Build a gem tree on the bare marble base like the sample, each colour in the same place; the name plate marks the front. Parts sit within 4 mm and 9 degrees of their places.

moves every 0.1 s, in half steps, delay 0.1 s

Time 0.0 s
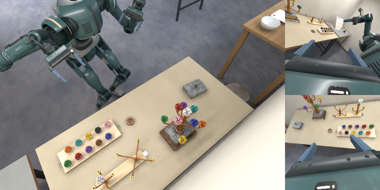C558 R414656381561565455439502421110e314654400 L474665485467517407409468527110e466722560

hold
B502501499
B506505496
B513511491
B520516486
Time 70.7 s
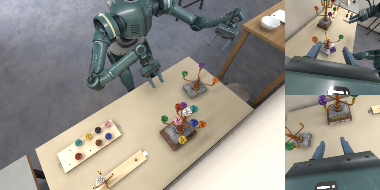C558 R513694385542572444419502441050e425682389 L601670437444548432423500564070e594690520

R417514431498536500500
R412514436498536500500
R407514443500538500500
R403512448500538500500
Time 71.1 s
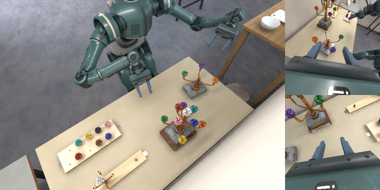C558 R495697371525572435406501466050e409678392 L601670437444548432423500564070e594690520

R402512452500536502500
R404512450500536502500
R409512445500538500500
R411512443500538500500
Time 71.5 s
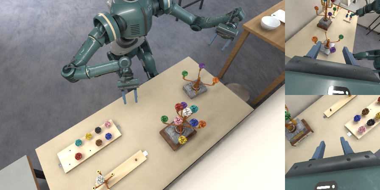C558 R474699361506572431400501493050e395669398 L601670437444548432423500564070e594690520

R411514443500536500500
R411514443500536502500
R411514443500538502500
R411514445498538500500
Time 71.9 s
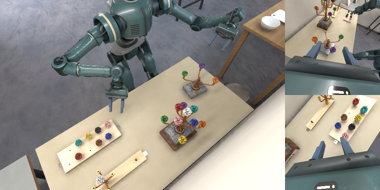C558 R455702348486572432402501520050e388661402 L601670437444548432423500564070e594690520

R411516445498538500500
R411518445500536500500
R411522445500536500500
R413528446500534500500
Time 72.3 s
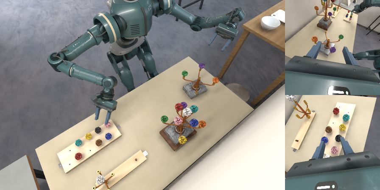C558 R435706336468572438411501546050e386658404 L601670437444548432423500564070e594690520

R422534451500532500500
R449538466500520502500
R477536484500508502500
R493524493
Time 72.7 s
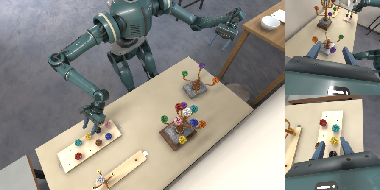C558 R421714327457572446422500562050e387661403 L601670437444548433423500564070e594690520

hold
R500502500
hold
hold
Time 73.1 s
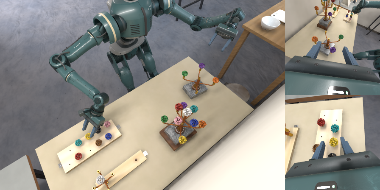C558 R420716327457572446422500563050e387661403 L601670437444548433423500564070e594690520

hold
R497514496
R495528493
R495536493
R495536493498500498500
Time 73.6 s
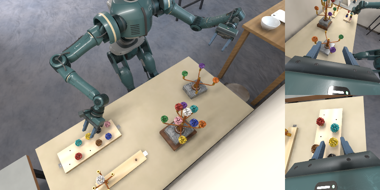C558 R420720326457572446422500563050e388663403 L601670437444548433423500564070e594690520

R495532493
R495526493
R497516496
hold
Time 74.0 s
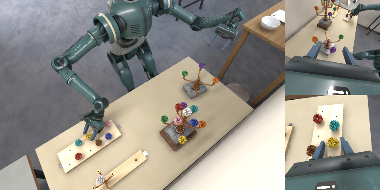C558 R419726324457572445422502563050e389665402 L601670437444548433423500564070e594690520

R500500500
R500500500500500500473
hold
hold
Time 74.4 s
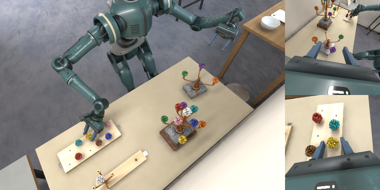C558 R419726324457572445422502563043e389665402 L601670437444548433423500564070e594690520

hold
R500498500
R500490500
R500478500
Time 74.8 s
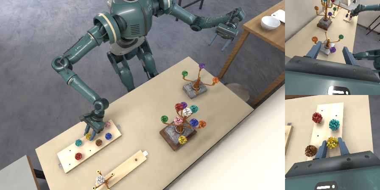C558 R419726324457572445422502563036e388665402 L601670437444548433423500564070e594690520

R500464500
R504454501
R524448508500492500500
R548448516500482500500
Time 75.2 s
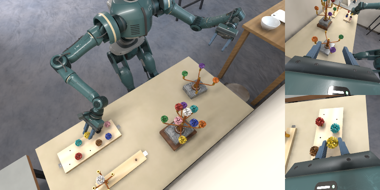C558 R419718325458572445422502562036e387661403 L601670437444548433423500564070e594690520

R571456524500474502500
R591464531500468500500
R599472533500466500500
R600478535500464500500e520518486
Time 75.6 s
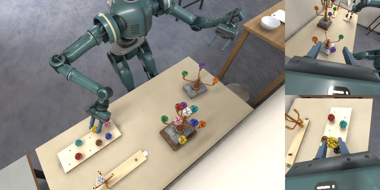C558 R436709330470571437411501545036e389663402 L601670437444548433423500564070e594690520

R600480535500464500500e525518483
R602482537500464500500
R602484537502464500500
R602486537502464500500
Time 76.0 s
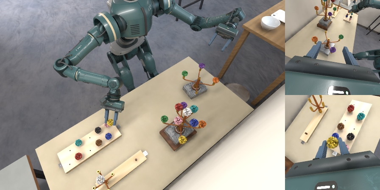C558 R458704338487571431402501519036e395668398 L601670437444548433423500564070e594690520

R602484539500464500500
R602484539500464500500
R602484539500464498500
R602486539500464498500
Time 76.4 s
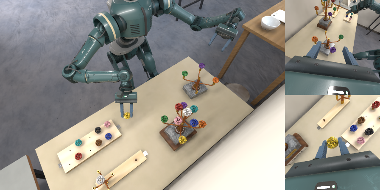C558 R480701346505572430400501493036e405676393 L601670437444548433423500564070e594690520

R601486541500464500500
R601484541500464500500
R601484541500464500500
R600484539500464500500
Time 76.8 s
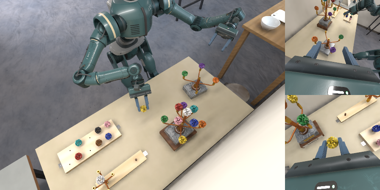C558 R502697354524571434406500467036e419681390 L601670437444548433423500564070e594690520

R603484541502464498500
R601484543502462498500
R599484543500462500500
R601484543500464500500
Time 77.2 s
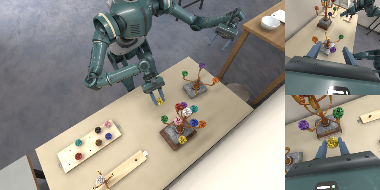C558 R524694363541572443418501442036e434682387 L601670437444548433423500564070e594690520

R601484543500464498500
R599486543500464498500
R597486544500464500500
R599486543500464500500
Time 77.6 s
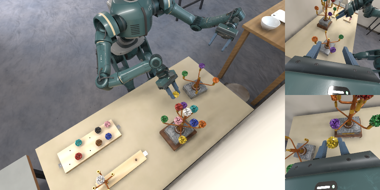C558 R546691372555571456437501423036e450682388 L601670437444548433423500564070e594690520

R599490543500464500500
R597494544500464498500
R593506542500466498500
R582516538500470500500
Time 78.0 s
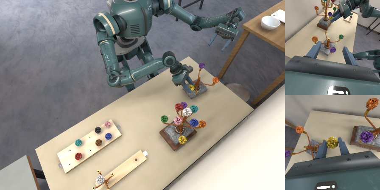C558 R567689381564571472460500409036e465679391 L601670437444548433423500564070e594690520

R551524523500480500500
R518526509
R500524500
R498516498
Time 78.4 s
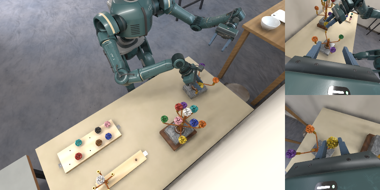C558 R576694385567571480471500404036e469681393 L601670437444548433423500564070e594690520

hold
R500504500
hold
hold
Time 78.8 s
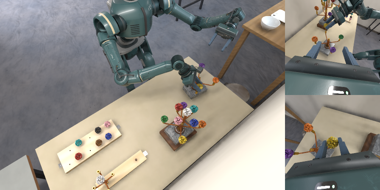C558 R576696385567571480470500404036e469681393 L601670437444548433423500564070e594690520

hold
R498502500
R496506499
R498510498
R500510500
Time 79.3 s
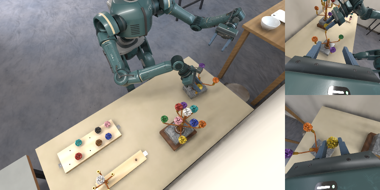C558 R576697385567571479470500404036e468682393 L601670437444548433423500564070e594690520

R500510500
R500512500
R500512500
R500510500
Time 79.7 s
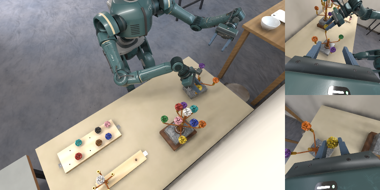C558 R576699385567571480470500404036e468683393 L601670437444548433423500564070e594690520

hold
hold
hold
R500504500
R500508502
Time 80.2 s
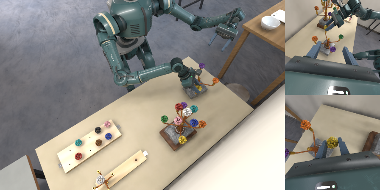C558 R576700385567571480470500404036e468684393 L601670437444548433423500564070e594690520

R500508502
R500504500500500500510
R500502500502500500508
hold
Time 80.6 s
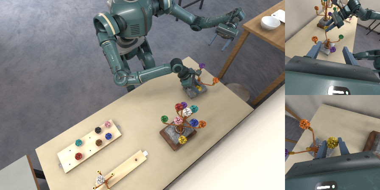C558 R576701385567571480470501404043e468684393 L601670437444548433423500564070e594690520

hold
R498498500
R496492501
R492482501
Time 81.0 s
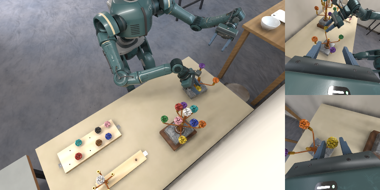C558 R576701385567572480470501404044e467684393 L601670437444548433423500564070e594690520

R489466504
R480458502
R459470489498498498500
R437488475497498496486
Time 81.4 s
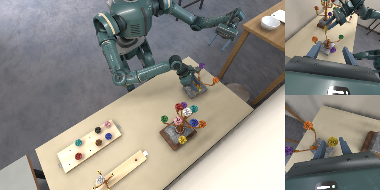C558 R572694386567571480471501404044e464682391 L602670437444548432423500564070e594690520

R420512463497498494500
R413528456497498494500
R412540453497498494500
R416540448497500494500
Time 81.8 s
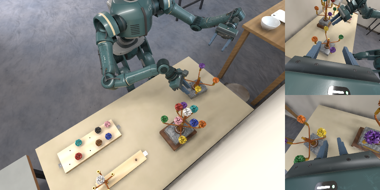C558 R555697378570568479472499404030e442685388 L601670437444548433423500564070e594690520

R417538444495506495500e399500504
R417532435495512495500
R418528429497518494500
R420524425497524496500
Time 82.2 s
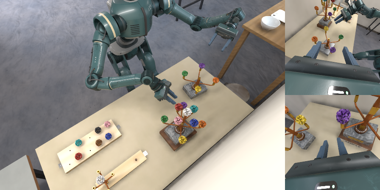C558 R536705365572564473466498406030e422685390 L601670437444548432423500564070e594690520

R421518421495530497500
R423516418495532497500
R422514416497534496500
R424510416497536496500
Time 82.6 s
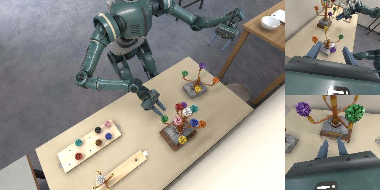C558 R519709349566561456447497415030e410683394 L601670437444548432423500564070e594690520

R425508418495538497500
R425508418495538497500
R422506416497538496500e481490505
R422504416497538496500e484488503
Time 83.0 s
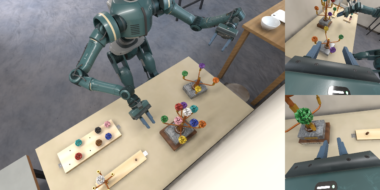C558 R503711331553558438426497433030e405681396 L601670437444548432423500564070e594690520

R418500417495536497500
R417498419495536497500
R415492422497534496500
R416488426497532496500
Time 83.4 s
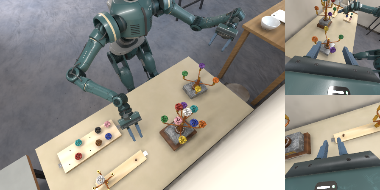C558 R485710313536555425410498456030e403680396 L601670437444548433423500564070e594690520

R414480430495528497500
R413474432496524499500
R413470434498522498500
R415470434497522496500
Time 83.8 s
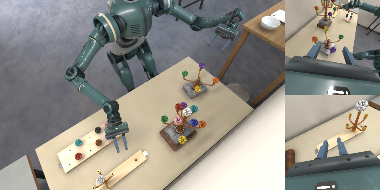C558 R466706298521553418403499474030e401677396 L601670437444548432423500564070e594690520

R419480431497520496500
R429490431498518498500
R457506443498512500500
R485518460
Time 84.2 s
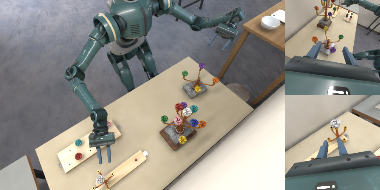C558 R449702284510551415401501488030e405677394 L601670437444548432423500564070e594690520

R498516480
R499508492
hold
hold
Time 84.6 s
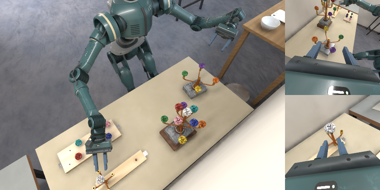C558 R448705279510551415401500489030e408679393 L601670437444548433423500564070e594690520

hold
R503510483500502498500
R506522466
R507528458
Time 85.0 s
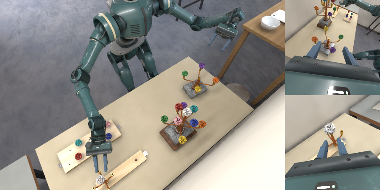C558 R449707276509551414401501490030e413680391 L601670437444548432423500564070e594690520

R505526460
R504522465
R503520471
R503512483
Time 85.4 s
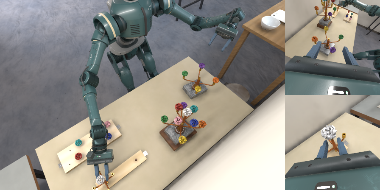C558 R449712268509551414401501490030e425679388 L601670437444548433423500564070e594690520

R501504494
R500500498
hold
hold
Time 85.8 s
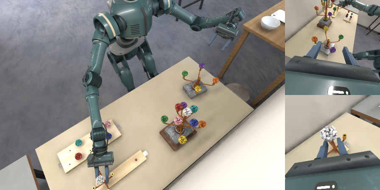C558 R449713267509551414401501490030e427679387 L601670437444548433423500564070e594690520

R500500500500500500470
hold
hold
hold
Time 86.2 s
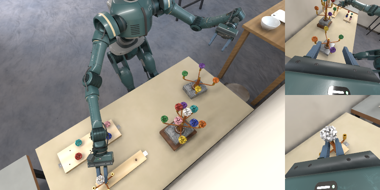C558 R449712267509551414401501490011e427679387 L601670437444548433423500564070e594690520

hold
hold
R500498500
R500490500
R500478500
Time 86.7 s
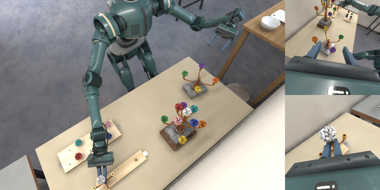C558 R449712267509551414401501490010e427679387 L601670437444548433423500564070e594690520

R500458500
R500444502
R510432508
R522428519
